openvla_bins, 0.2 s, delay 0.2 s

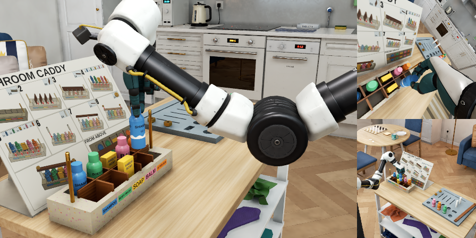R -91 -23 806, 1 95 32, -3 -32 95, 14, tips 15 31 125, 24 61 126, 7 58 125, -10 43 56, -22 42 51. Base. Camera 429, -1 -95 -32

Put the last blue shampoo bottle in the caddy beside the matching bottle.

110 138 100 128 127 127 1 128 128 128 128 128 128 128 128 128 128 128 128 128 128 128 128 128 128
